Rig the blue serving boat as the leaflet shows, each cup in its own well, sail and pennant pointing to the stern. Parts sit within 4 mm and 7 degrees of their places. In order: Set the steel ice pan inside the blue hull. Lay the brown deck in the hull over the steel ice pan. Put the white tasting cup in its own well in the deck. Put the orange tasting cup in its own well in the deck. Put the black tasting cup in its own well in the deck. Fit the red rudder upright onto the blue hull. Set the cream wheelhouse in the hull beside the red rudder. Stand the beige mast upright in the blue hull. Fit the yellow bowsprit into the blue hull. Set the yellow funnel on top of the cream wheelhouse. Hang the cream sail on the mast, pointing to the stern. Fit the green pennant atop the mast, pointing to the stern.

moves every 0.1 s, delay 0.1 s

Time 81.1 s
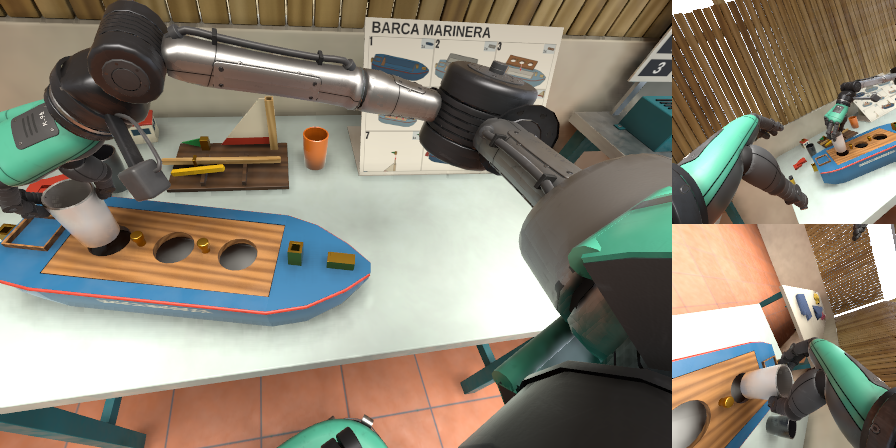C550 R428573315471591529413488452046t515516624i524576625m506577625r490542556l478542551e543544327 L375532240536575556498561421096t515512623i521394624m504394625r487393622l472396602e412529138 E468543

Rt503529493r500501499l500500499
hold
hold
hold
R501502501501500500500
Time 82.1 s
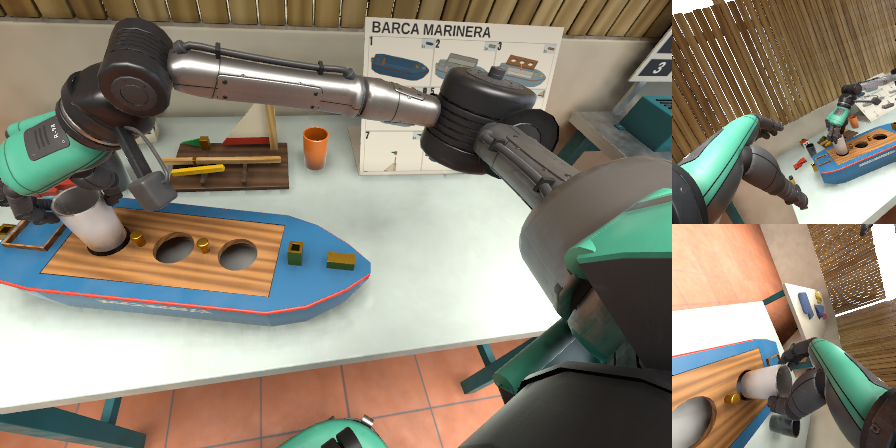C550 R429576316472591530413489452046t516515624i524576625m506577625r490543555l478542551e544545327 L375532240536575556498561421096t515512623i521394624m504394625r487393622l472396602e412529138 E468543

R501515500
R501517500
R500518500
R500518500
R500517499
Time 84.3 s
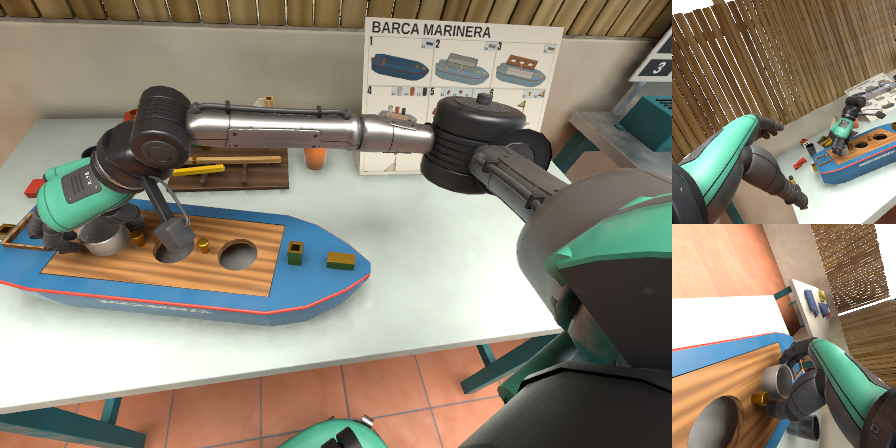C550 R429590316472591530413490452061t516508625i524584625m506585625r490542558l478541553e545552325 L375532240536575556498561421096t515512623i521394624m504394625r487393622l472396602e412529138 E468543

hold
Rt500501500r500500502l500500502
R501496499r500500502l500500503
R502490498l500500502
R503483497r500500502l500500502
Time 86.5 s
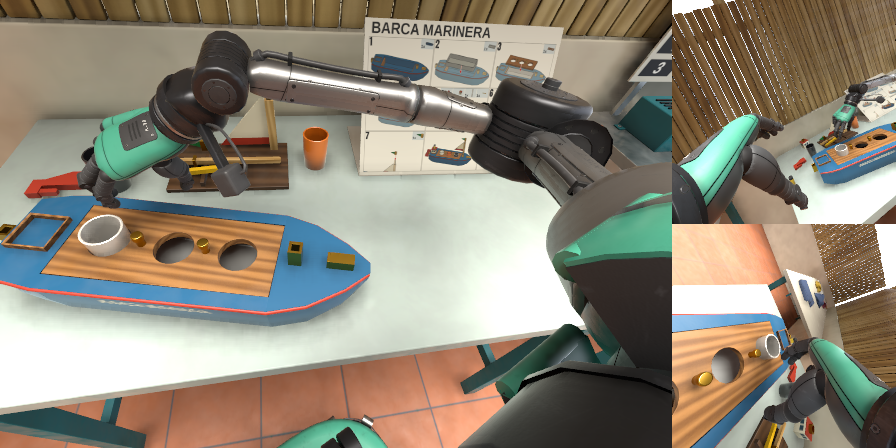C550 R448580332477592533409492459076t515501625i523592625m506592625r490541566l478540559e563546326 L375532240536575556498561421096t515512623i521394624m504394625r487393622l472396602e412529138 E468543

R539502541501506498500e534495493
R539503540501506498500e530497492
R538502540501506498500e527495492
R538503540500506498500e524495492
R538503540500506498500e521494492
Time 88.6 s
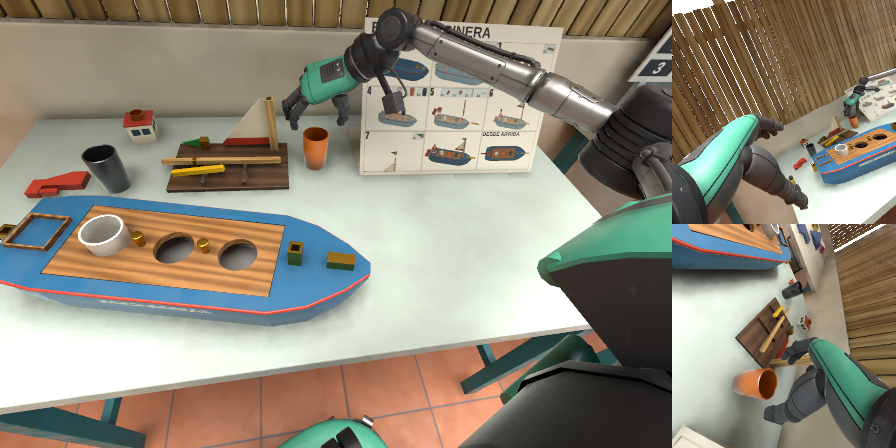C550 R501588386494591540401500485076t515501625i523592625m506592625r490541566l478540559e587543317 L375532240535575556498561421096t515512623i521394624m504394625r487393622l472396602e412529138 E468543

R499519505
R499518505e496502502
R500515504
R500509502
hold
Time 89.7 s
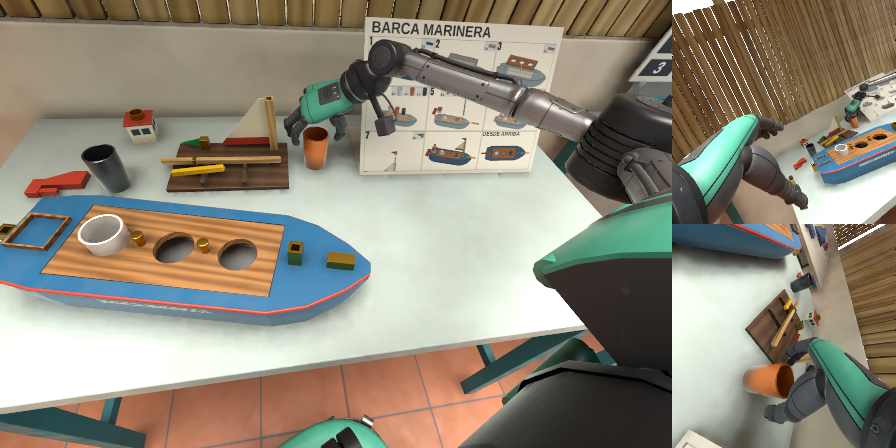C550 R500596389494591540401500485070t515504625i523589625m506589625r490541566l478540559e586545318 L375532240535575556498561421096t515512623i521394624m504394625r487393622l472396602e412529138 E468543

Rt500504500i500495500m500495500
Rt500504500i500495500m500495500
Rt500504500i500495500m500495500
Rt500504500i500495500m500495500
Rt500504500i500495500m500495500
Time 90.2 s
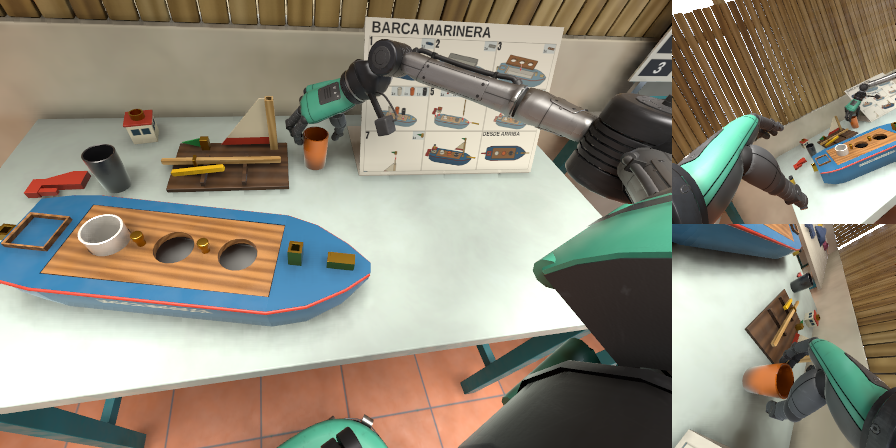C550 R500596389494591541401500485058t515509625i523582625m506582625r490541566l478540559e586545318 L375532240535575556498561421096t515512623i521394624m504394625r487393622l472396602e412529138 E468543

Rt500504500i500495500m500495500
Rt500504500i500495500m500495500
Rt500499500i501500500m500495500
Rt500506499i500498499m500498499
Rt501518498i499493499m500494498r500500498l501500498
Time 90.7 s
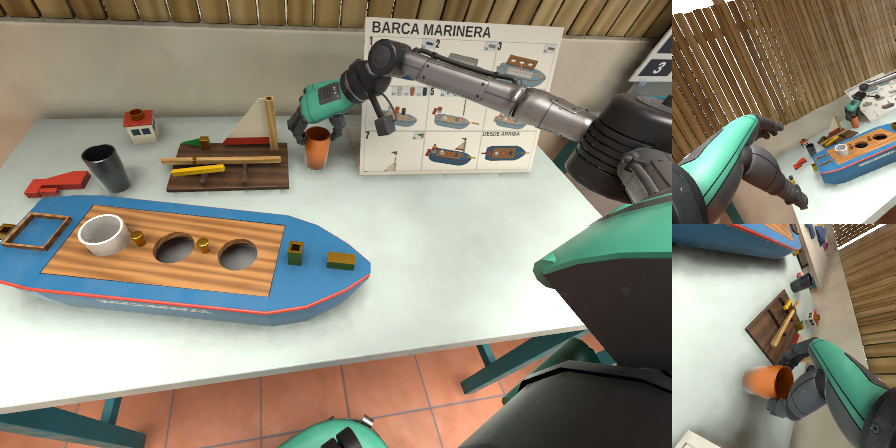C550 R500596389494591541401500485049t515511625i524577625m506575626r490541566l478540559e586545318 L375532240536575556498561421096t515512623i521394624m504394625r487393622l472396602e412529138 E468543

Rt502529494i499487497m500489496r500500497
Rt502529494i499486498m499487496l501501497
R500495500t502529493i499484497m499485496r500500497
R500487500i498484497r500500497l500500498
R500481500l500500498
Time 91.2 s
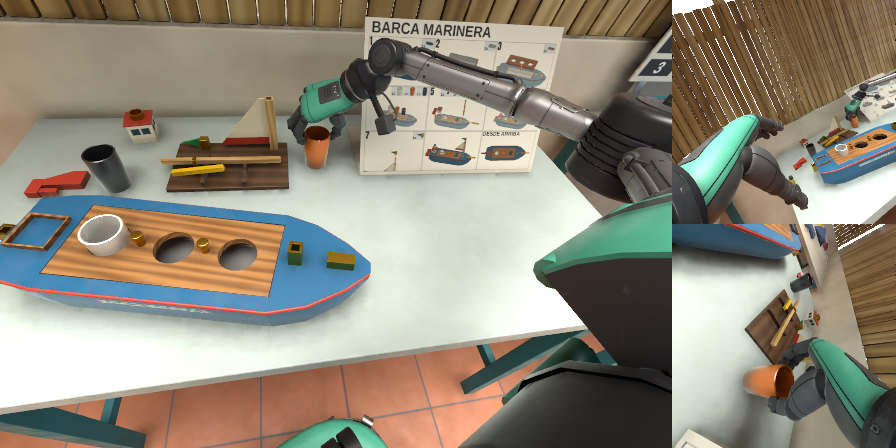C550 R500595389494591540401500485045t515515624i524576625m506575625r490541562l479540556e586545318 L375532240536575556498561421096t515512623i521394624m504394625r487393622l472396602e412529138 E468543

R500481499r500500497l500500498
R500486500
R500493500r500501497l500501498
hold
hold
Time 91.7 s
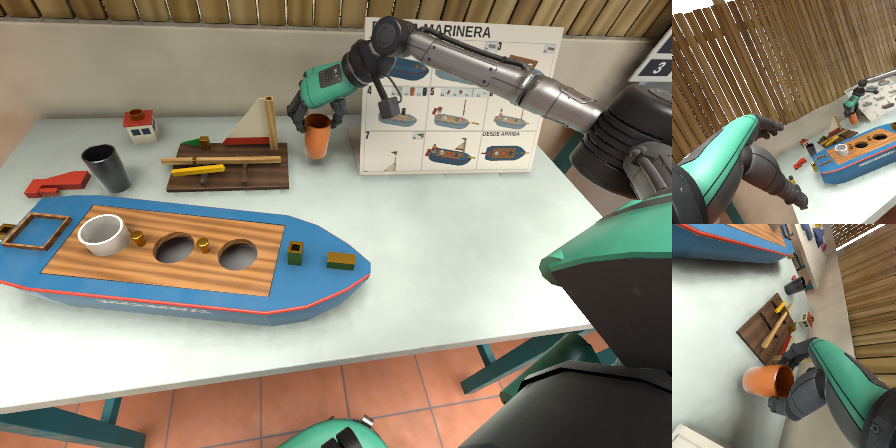C550 R500589388494591540401500485045t515515624i524576625m506575625r490541558l479541553e586543318 L375532240536575556498561421096t515512623i521394624m504394625r487393622l472396602e412529138 E468543

Rr499501498l500501498
hold
hold
R495495492500498500500
R489489482500496500500
R482482472500494500500
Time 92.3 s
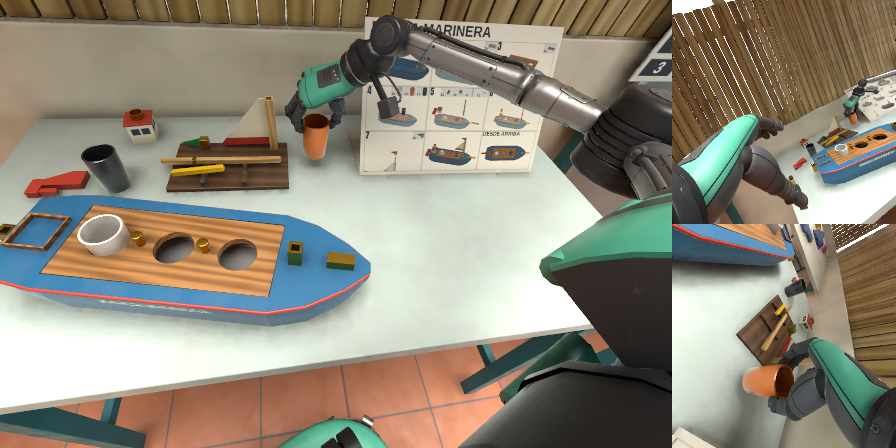C550 R499587386493591540401500483045t515515624i524576625m506575625r490542556l478542551e586543318 L375532240535575556498561421096t515512623i521394624m504394625r487393622l472396602e412529138 E468543

R478478464500493499500
R474476459500491499500
R472477456499491499500
R471479455499490500500e494495504
R471481454499490500500e492494505
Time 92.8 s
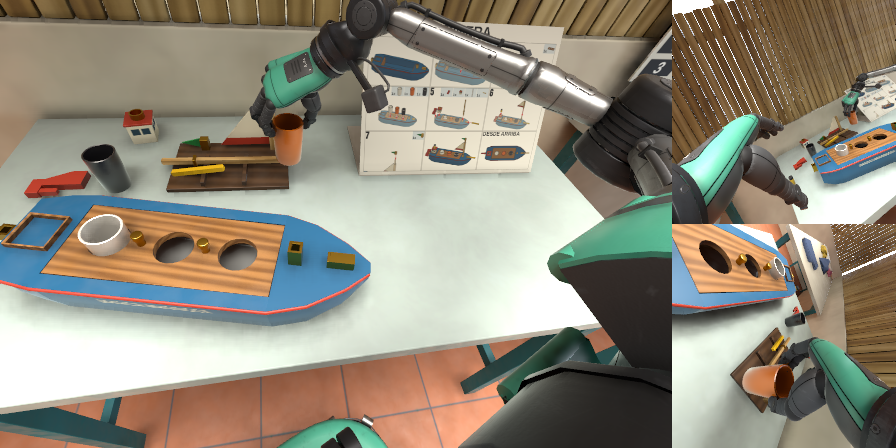C550 R484576364488591539405501468045t515515624i524576625m506575625r490542556l478542551e585540319 L375532240536575556498561421096t515512623i521394624m504394625r487393622l472396602e412529138 E468543

R471483454499490500500
R470485453499490499500
R470486453500490499500
R470487453500490500500
R471487455500491500500
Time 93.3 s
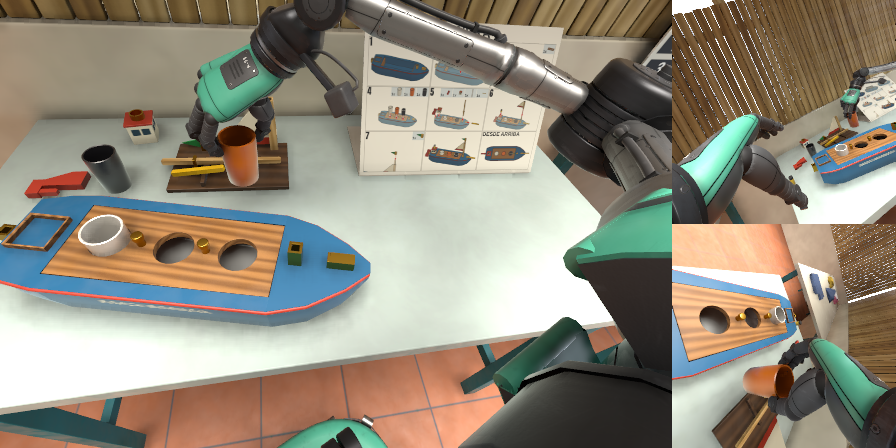C550 R469568340482592536413502451045t515515624i524576625m506575625r490542556l478542551e577539323 L375532240536575556498561421096t515512623i521394624m504394625r487393622l472396602e412529138 E468543

R473488457499491500500t501529494r500501500e475495509
R472490456499491500500
R472492456500491500500
R477497463500492500500
R483505474500494500500
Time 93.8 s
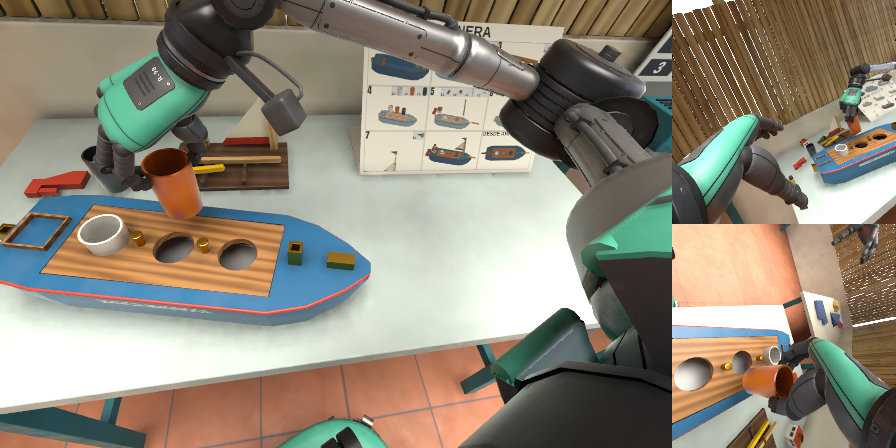C550 R455564320478592533421503439045t515515625i524575625m506575625r490543556l478542551e565538326 L375532240535575556498561421096t515512623i521394624m504394625r487393622l472396602e412529138 E468543

R490514484499496500500
R495520491499497500500
R498521496
R499518498
R500510500
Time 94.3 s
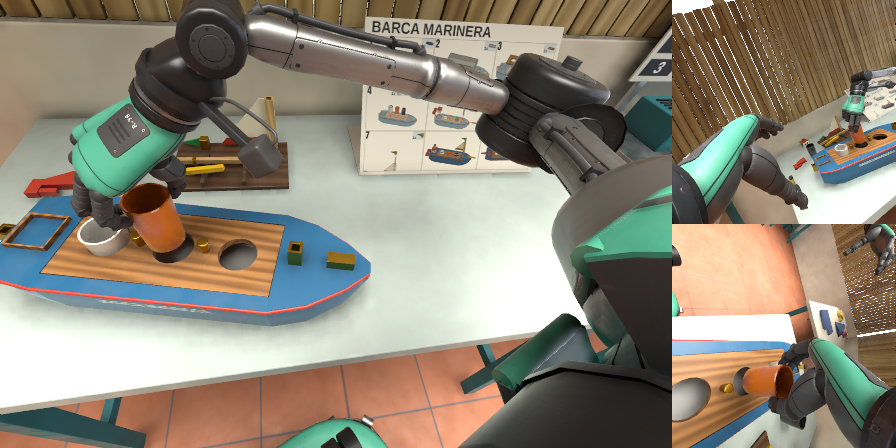C550 R451572313477592531424502435045t515515625i524575625m506575625r490543556l478542551e560541327 L375532240535575556498561421096t515512623i521394624m504394625r487393622l472396602e412529138 E468543

hold
hold
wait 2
R501502500501500500500
R502504500
R502506500501501500500e503498500
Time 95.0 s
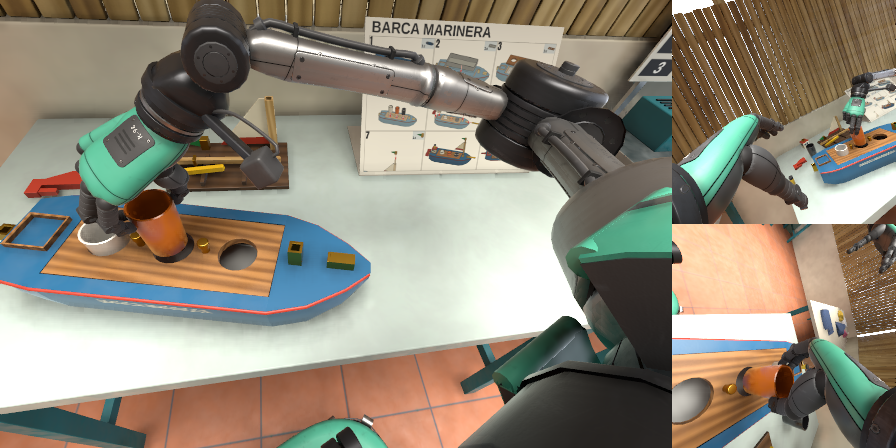C550 R451575314477592531424503435045t515515625i524575625m506575625r490543556l478542551e561543327 L375532240536575556498561421096t515512623i521394624m504394625r487393622l472396602e412529138 E468543

R501506500
R500508500
R500511500
R500514500
R500517500
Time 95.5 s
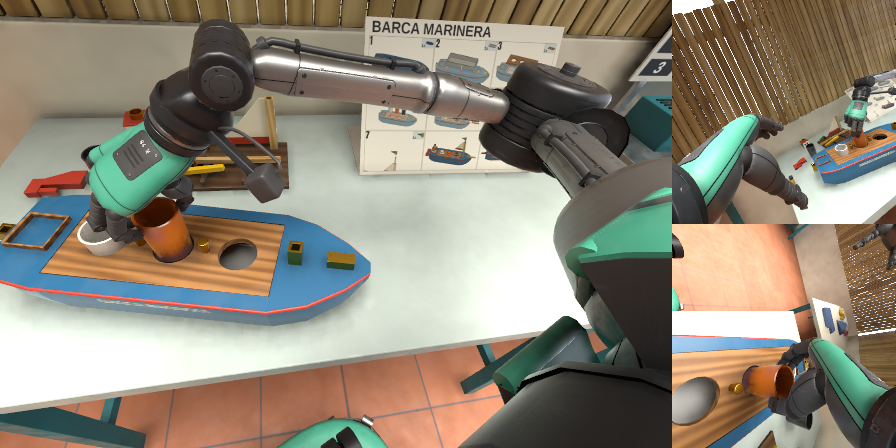C550 R452579314477592532423503436045t515515625i524575625m506575625r490543556l478542551e561544326 L375531240536575556498561421096t515512623i521394624m504394625r487393622l472396602e412529138 E468543

R500518499
R500518500
R500517500
R501515500
R501508500
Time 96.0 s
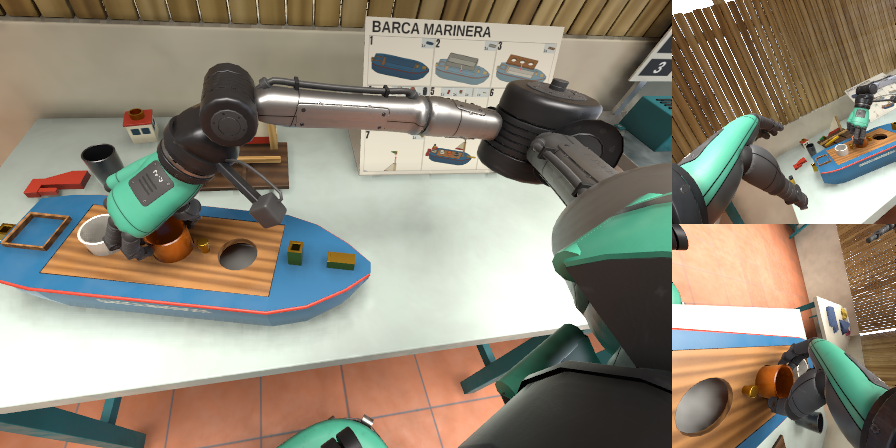C550 R451589314477592532423503436045t515515625i524575625m506575625r490543556l478542551e562548325 L375531240536575556498561421096t515512623i521394624m504394625r487393622l472396602e412529138 E468543

hold
R500500499
hold
hold
hold
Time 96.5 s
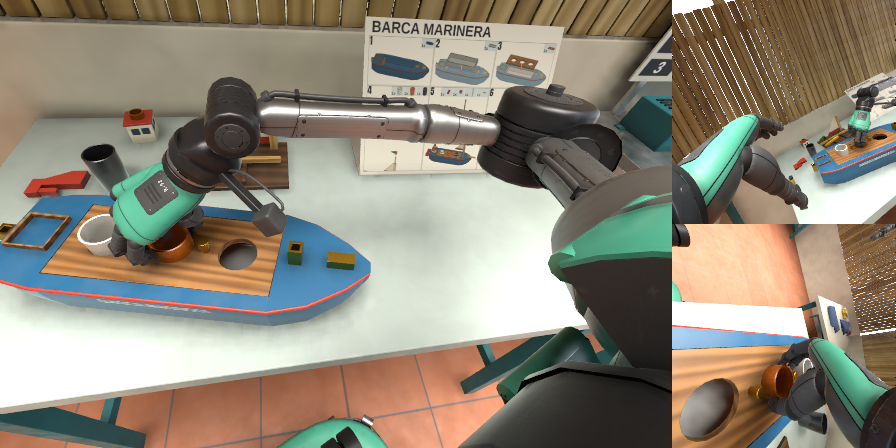C550 R452590314477592532423503436045t514515625i524575625m506575625r490543556l478542551e562548325 L375531240535575556498561421096t515512623i521394624m504394625r487393622l472396602e412529138 E468543

R500500500t501515498i499492499m500493498
Rt501500500i500499500m500499500
Rt500499500i500501500m500501500
Rt500499500i500502500m500502500
Rt500499500i500503500m500502500
Rt500498500i500503500m500503500
Rt501494500i500507500m500507500r500500503l501498502
Rt501496500m500507500r500499504l500499503
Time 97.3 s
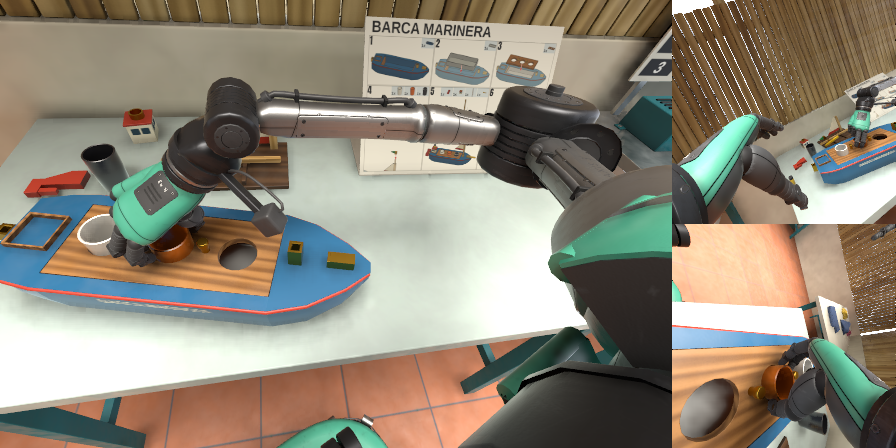C550 R452590314477592532423503436052t514511625i524579625m506578625r490543556l478542551e562548325 L375531240536575556498561421096t515512623i521394624m504394625r487393622l472396602e412529138 E468543

Rt501498500r500498507l501498506
Rl500499504
Rt500501500r500500503
Rm501500500r500500502l500500502
R501496500r500500502
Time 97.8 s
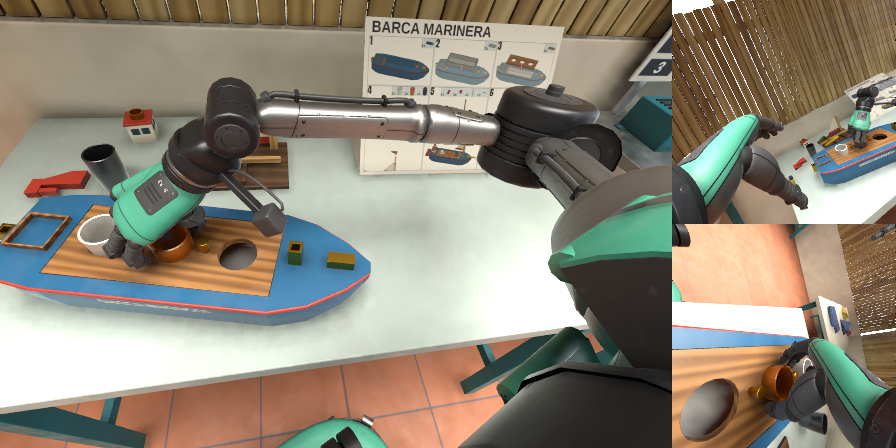C550 R452590314477592532423503436061t515508625i524584625m506585625r490541563l478540557e562548325 L375531240536575556498561421096t515512623i521394624m504394625r487393622l472396602e412529138 E468543

R502489499
R502483497r500500502l501500501
R502479496r500499501
R502479496
R502482497l500499501
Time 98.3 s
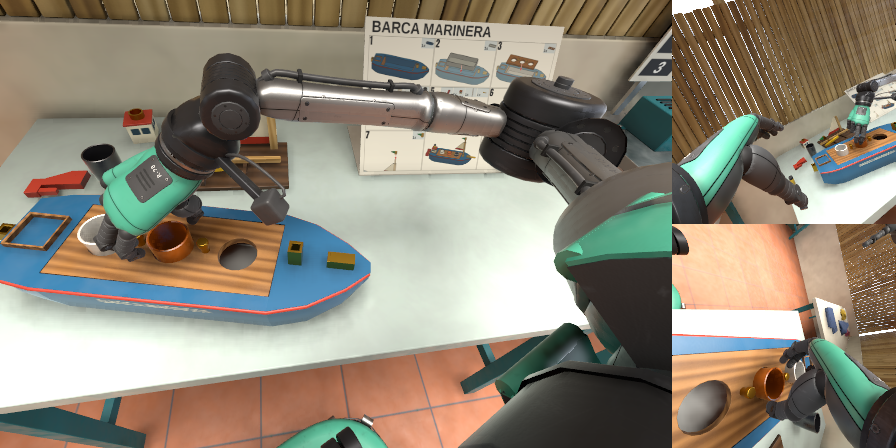C550 R452583313477592532424503436061t515508625i524584625m507585625r490540566l479540559e562546326 L375531240536575556498561421096t515512623i521394624m504394625r487393622l472396602e412529138 E468543

R502489498
hold
hold
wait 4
Li501500500r500508501l500502501
Li502500500m501500500r500538496l502520507
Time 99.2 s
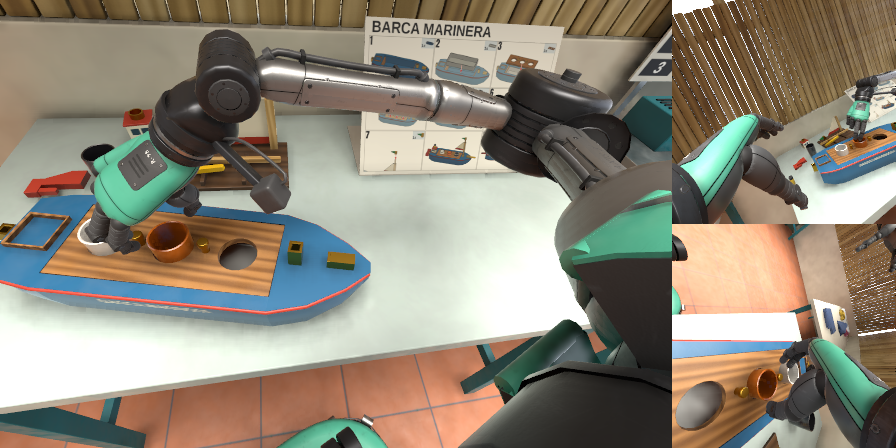C550 R453579312477592532423503436061t515508625i524584625m507585625r490540566l479539560e562544326 L375531240536575556498561421096t515512623i521394624m504394625r487393622l472396602e412529138 E468543

Lm502500500r502563471l505552498
Li502500500r502554450l507562471
Lr502528451l505542452
Lr501505472
Ll501501484
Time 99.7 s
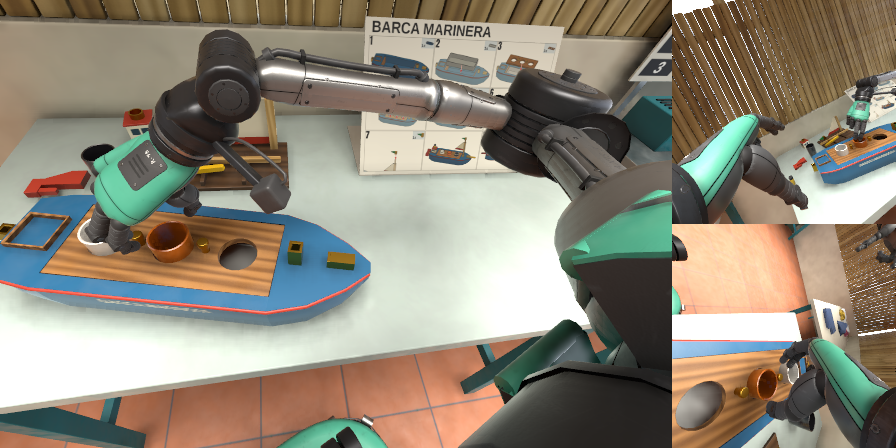C550 R453579312477592532424503436061t515508625i524584625m507585625r490540566l479539560e562544326 L375531240536575556498561421096t515512623i524395624m506394625r490460577l479461579e412529138 E468543

Lr500500497l501500498
R505496502498501501500 L502502505t500495501i500509501m500506500l500500497
R512490505493503503500e519496497 L504506514500501502500t500489501i500513501m500511500r500500499l500499497e493506505
R520484508489506505500 L507511526499502505500t500492501i500507500m500512500e486513510
R526480510486508506500 L510515537498503508500t500494500i500504500m500505500e482511514
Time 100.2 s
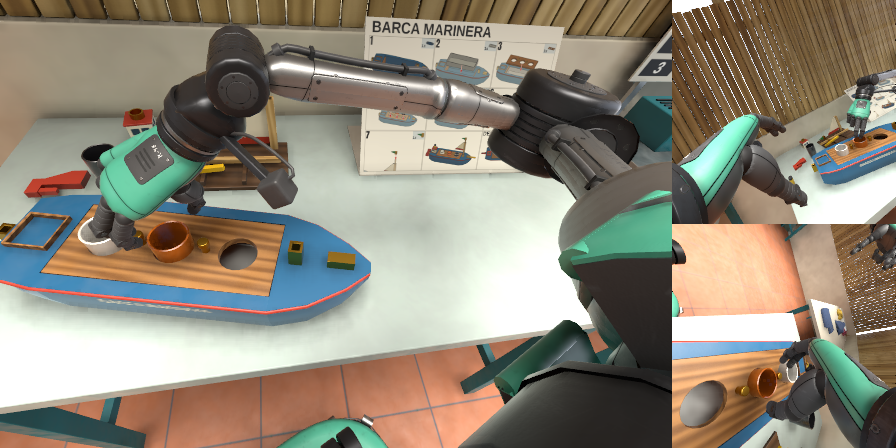C550 R455577313476593529422499437061t515508625i524584625m507585625r490540566l479539560e566544326 L376533242535575556497561421091t515507624i524403626m506399625r490460567l479461560e411530139 E468543

R529478511485508507500 L513518544497503510500t500499500e478502520
R529479512484508507500 L513522548497503510500t500492501i500505501m500503500r500500499l500500499
R528478512484508507500 L513521550498503510500t500497500i500501500m500502500l501500500
R529478512484509507500 L513521551498504511500t500494501i500502500m500503500l500500499
R530479511484509507500 L514522550497504511500t500488500i499506500m500506500r500500497l500500498
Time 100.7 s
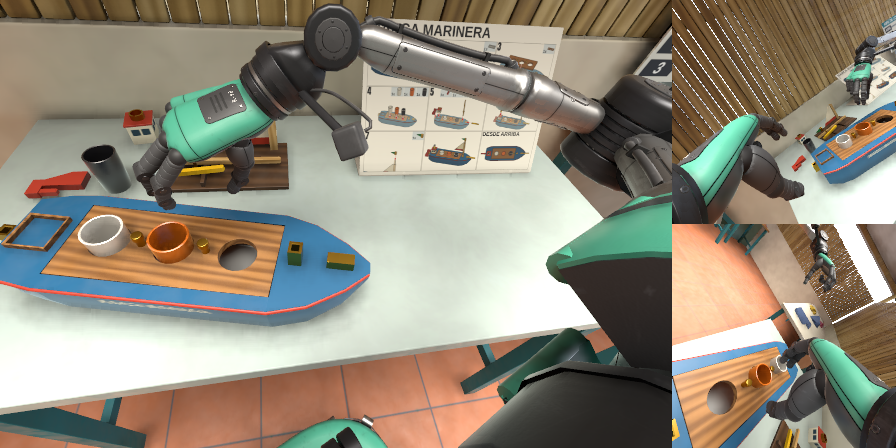C550 R469567317466594509416474452061t515508625i524584625m507585625r490540566l479539560e585541318 L381543264526582551483556419075t515498625i524409626m506407625r490460566l479461559e400532149 E468543

R531479511485509507500 L514522550497503511500t500501500i500499500m500501500r500500501l500500501
R532480512485509507500 L514522550498503510500r500500501l500500501
R533480513485510507500 L513522551498503510500
R534481513486511506500 L513522551498503510500
R535481512486511506500 L513522550498503511500
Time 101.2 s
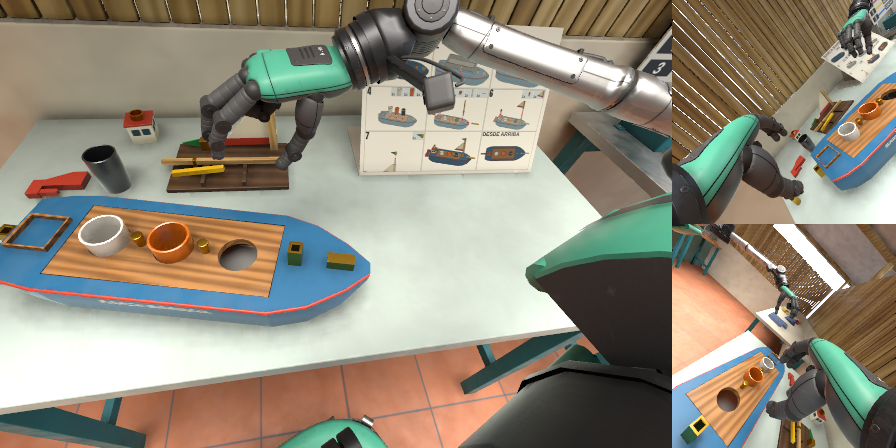C550 R484555323454588491415453477061t515508625i524584625m507585625r490540566l479539560e603535305 L387555290514588545467547418074t515497625i524408626m506408625r490460566l478461560e388531169 E468543

R537481512487512506500 L514522550498503511500
R540480513488513506500 L514522550498503511500
R543479514489513506500e521486459 L513522550498503511500
R546478515490513506500e518500460 L513522550498504511500
R548478515492513505500e515510462 L513522551498504510500
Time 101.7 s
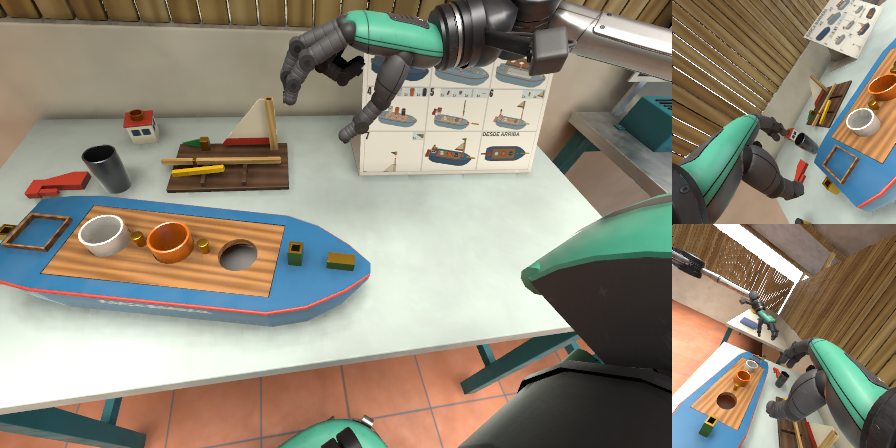C550 R504545329441580484419442507061t515508625i524584625m507585625r490540566l479539560e616524286 L394567316500592540454535419075t515498625i524407626m506408625r490460566l478461560e382533195 E468543

R549480516494512503500e512512466 L514522551498503510500
R550481516496510502500e509512471 L513522550498503511500
R551483516498509502500e506513476 L513522550498503511500
R549486515499508501500e504520482 L513522548498503510500
R545488515500506500500e501522492 L512522545498503510500
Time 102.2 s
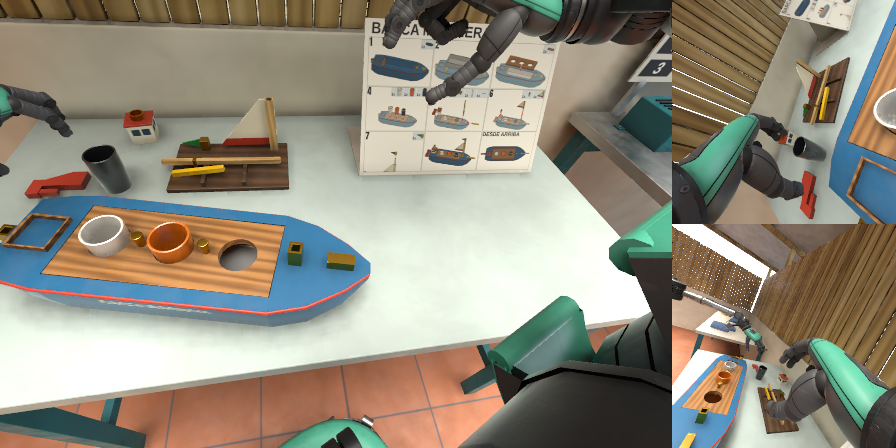C550 R530534337433574491427437529061t515508625i524584625m507585625r490540566l479539560e622530268 L400578342486592536443522421075t515498625i524407626m506408625r490460566l478461560e387534224 E468543

R537490513500505500500e500521496 L509517537499502508500
R528493509500504500500e499517500 L507513527499502506500
R516495505e499511502 L503507516500501504500
R507497501 L501503506
R501500500500500499500
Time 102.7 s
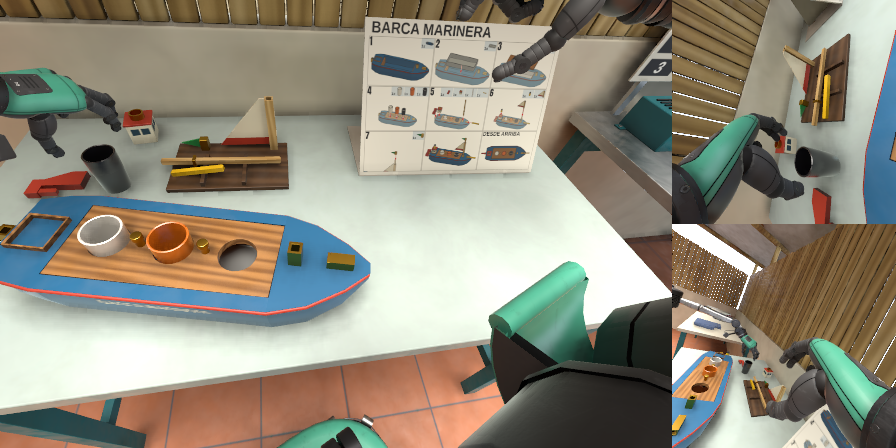C550 R547529343431573497431437535061t515508625i524584625m507585625r490540566l479539560e622539265 L404586358477591534437512424075t515498625i524407626m506408625r490460566l478461560e397536242 E468543

hold
R499500500
hold
hold
L498507500
L496514501500500499500
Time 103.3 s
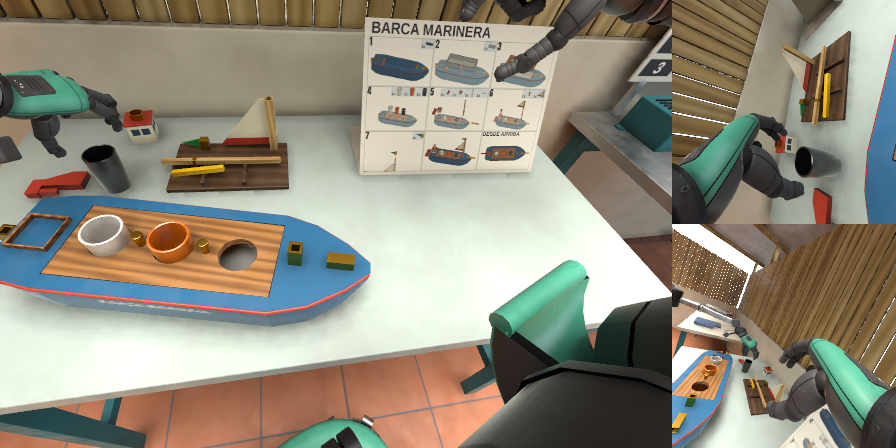C550 R547529343432573497430437535061t515508625i524584625m507585625r490540566l479539560e622539266 L404586359476591535437512423075t515498625i524407626m506408625r490460566l478461560e397536242 E468543

L496518502
L497517503
L497516503
L498515502
L499512503
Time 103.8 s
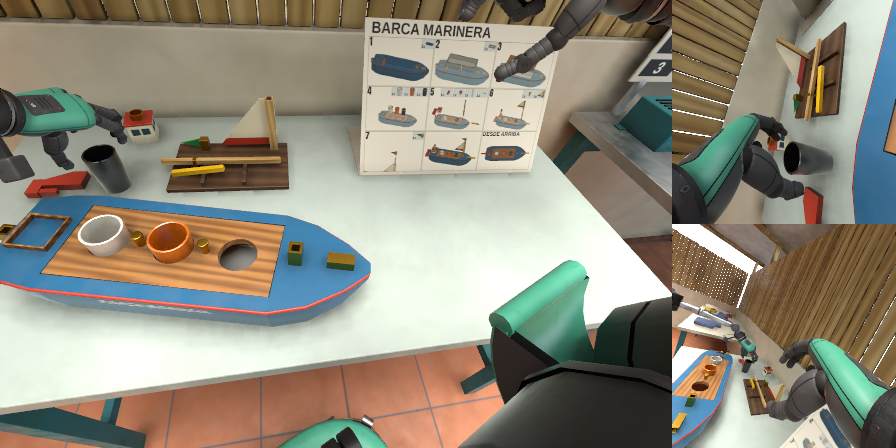C550 R547529343432573497430437535061t515508625i524584625m507585625r490540566l479539560e622539266 L402595360477591534437513424075t515498625i524407626m506408625r490460566l478461560e400542244 E468543

L499511503
L500507502
hold
hold
hold
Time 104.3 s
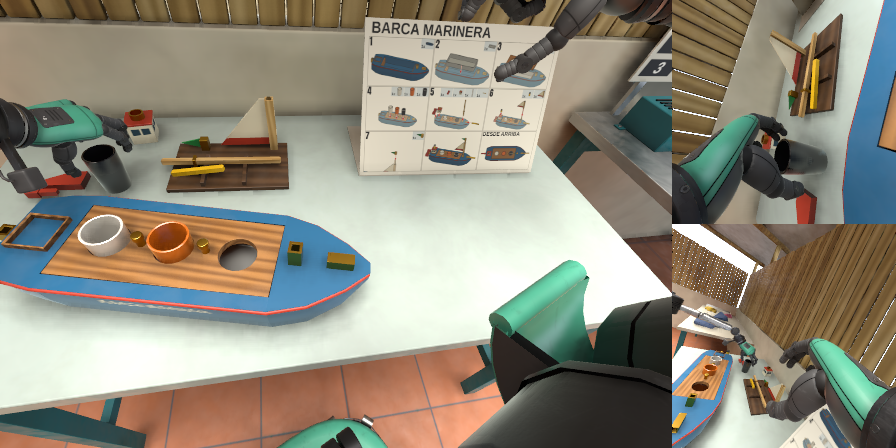C550 R547529343432573497430437535061t515508625i524584625m507585625r490540566l479539560e622539266 L402599361477591535437513424075t515498625i524407626m506408625r490460566l478461560e401544245 E468543

hold
hold
L499499500
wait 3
Lt500497500i500504500m500505500
hold
Lt500497500i500504500m500505500
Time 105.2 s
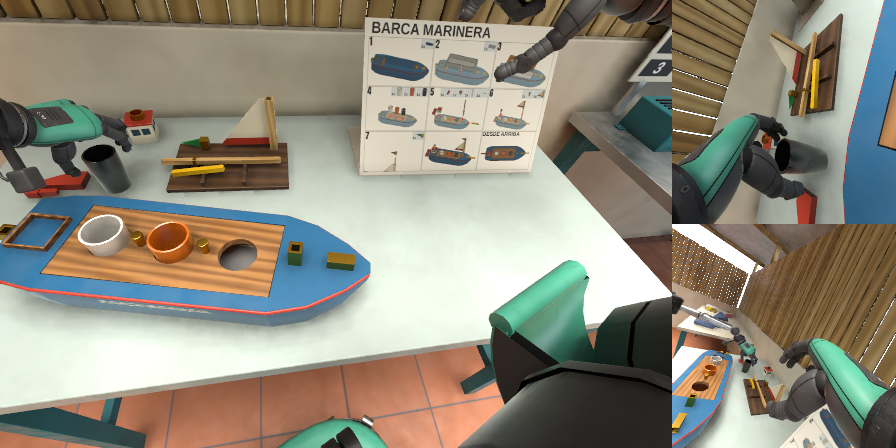C550 R547529343432573497430437535061t515508625i524584625m507585625r490540566l479539560e622539266 L402599361477591535437513424072t515497625i524409626m506411625r490460566l478461560e401544245 E468543

Lt500497500i500504500m500505500
Lt500497500i500504500m500505500
Lt500497500i500504500m500505500
Lt500497500i500504500m501505500
Lt500497500i500504500m501505500
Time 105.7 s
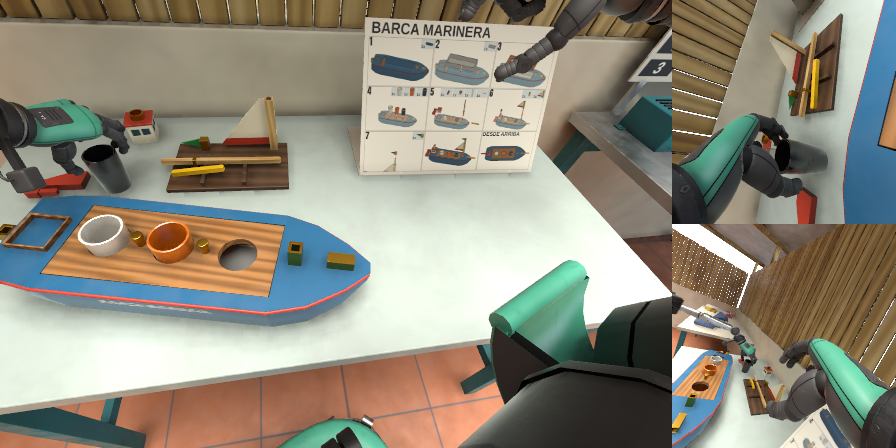C550 R547529343432573497430437535061t515508625i524584625m507585625r490540566l479539560e622539266 L402599361477591535437513424060t515493625i524416626m506419625r490460566l478461560e401544245 E468543

Lt500497500i500504500m500505500
Lt500497500i500505500m500505500
Lt500496500i500505500m500505500
Lt500496500i500505500m500505500
Lt500501500i500506500m500500499
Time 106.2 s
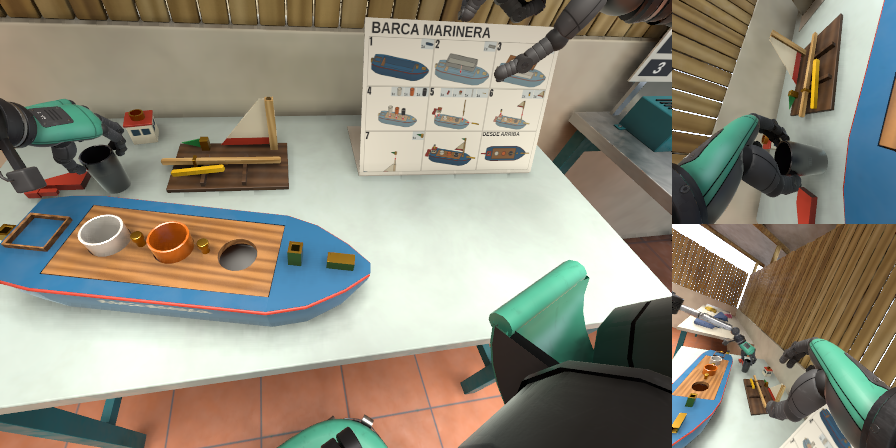C550 R547529343432573497430437535061t515508625i524584625m507585625r490540566l479539560e622539266 L402599361477591535437513424050t515489625i524422626m506424626r490460566l478461560e401544245 E468543

Lt500501500i500506500
Lt500500499i500501500m500501500
Lt500487499i499504499m500506499r500500499l501500499
Lt501476497i499509498m500511498r500500497l501500497
Lt502469494i499514497m499514496
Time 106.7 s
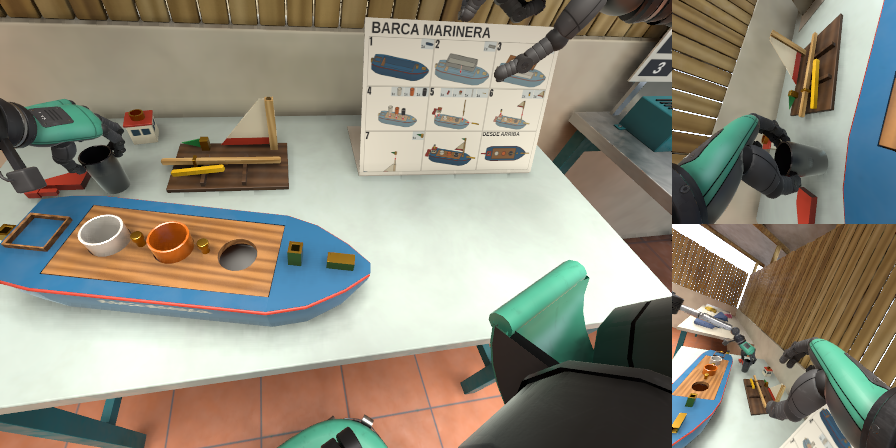C550 R547529343432573497430437535061t515508625i524584625m507585625r490540566l479539560e622539266 L402599361477591535437513424048t515488624i524426626m506425625r490460566l479461559e401544245 E468543

L500495500r500500497
L500487500t503470493i498516496m499516495r500500497l501500498
L500481500l501499498e497488499
L500481500r500500497l501500498e497487499
L500486499r500500497l500500498
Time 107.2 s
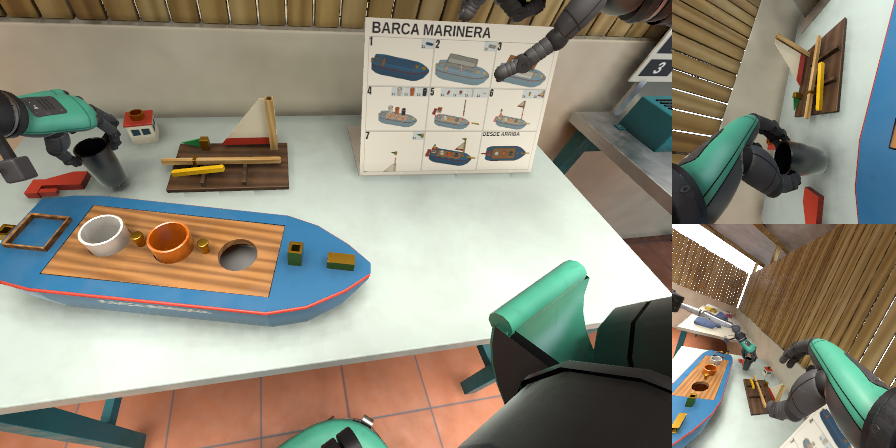C550 R547529343432573497430437535061t515508625i524584625m507585625r490540566l479539560e622539266 L402594361477591535437513423045t516487624i523426625m506427625r490460561l479460555e400542245 E468543

L500493499
Lt501470494r500499497l500500498
hold
hold
Lt500469493r500499499l500499499
hold
